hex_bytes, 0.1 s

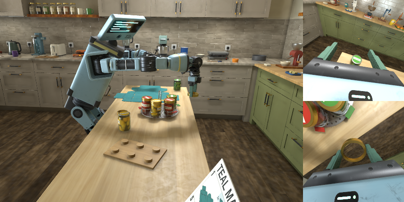R 281 408 1369, 0 100 0, 45 0 89, 71. L 160 302 1990, 96 27 9, 9 0 -100, 94. Base. Camera 553, 0 32 95, 100 -1 0

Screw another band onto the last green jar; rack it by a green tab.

8008008008008008007A18008008008008008002527F58D189B
